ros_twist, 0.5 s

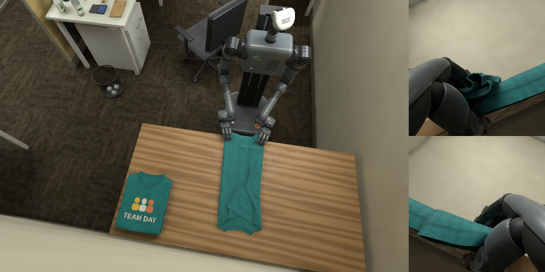R 542 -151 -9, 90 30 -32, 34 0 94, 33, tips 17 22 124, 26 70 125, 6 72 126, -15 71 121. L 540 55 -9, 89 -32 -32, -33 0 -94, 32, tips 17 -22 123, 26 -71 125, 6 -72 125, -15 -73 121. Base. Camera 1251 -209 1557, -41 -7 -91, -16 99 0

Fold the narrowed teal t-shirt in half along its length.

right_twist: {linear: {x: -0.034, y: -0.001, z: 0.000}, angular: {x: 0.00, y: 0.00, z: 0.00}}
right_gripper: {position: 0.018}
right_thumb: {thumb_x: 0.000, thumb_y: 0.000, thumb_z: 0.000}
right_index: {index_x: 0.000, index_y: 0.000, index_z: 0.000}
right_middle: {middle_x: 0.000, middle_y: 0.000, middle_z: 0.000}
right_ring: {ring_x: 0.000, ring_y: 0.000, ring_z: 0.000}
left_twist: {linear: {x: -0.032, y: 0.001, z: 0.002}, angular: {x: 0.00, y: 0.00, z: 0.00}}
left_gripper: {position: 0.029}
left_thumb: {thumb_x: 0.000, thumb_y: 0.000, thumb_z: 0.000}
left_index: {index_x: 0.000, index_y: 0.000, index_z: 0.000}
left_middle: {middle_x: 0.000, middle_y: -0.002, middle_z: 0.000}
left_ring: {ring_x: 0.000, ring_y: 0.000, ring_z: 0.000}
cmd_vel: {linear: {x: 0.000, y: 0.000}, angular: {z: 0.000}}
